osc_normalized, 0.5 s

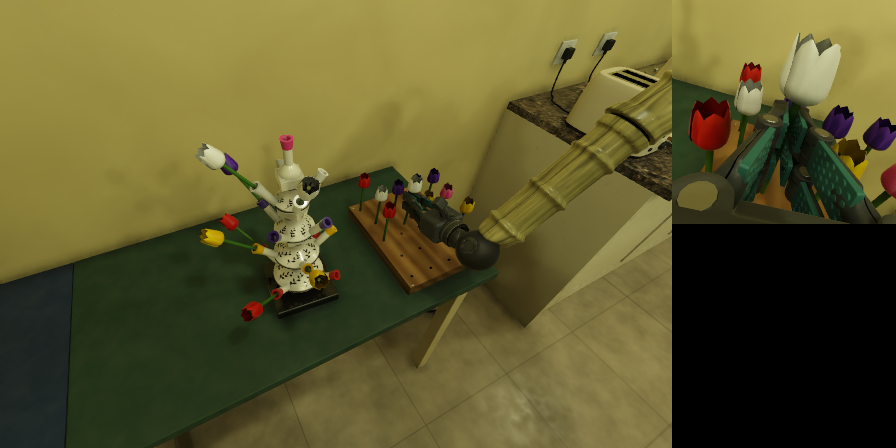R 838 -267 128, 97 -14 -20, -15 -99 0, 5. Base. Camera 438 276 706, 55 -41 -72, -58 -82 3

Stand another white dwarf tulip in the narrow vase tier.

[0.150, 0.081, 0.674, 0.067, 0.310, 0.126, 1.00, 0.000, 0.000, 0.000]
